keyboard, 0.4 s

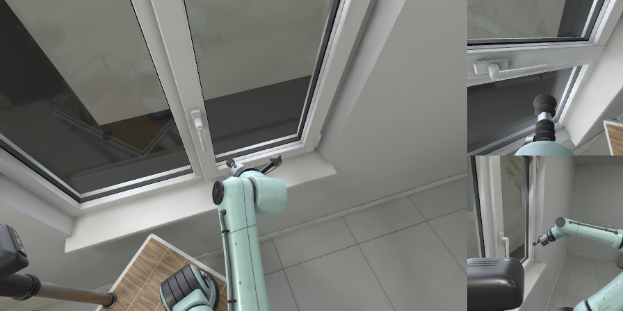R -38 594 375, -40 52 76, 50 82 -29, 40. Camera 1987, -4 83 56, 100 5 0

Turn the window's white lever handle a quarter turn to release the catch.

> a55 f28 w40 i3 e2 j6
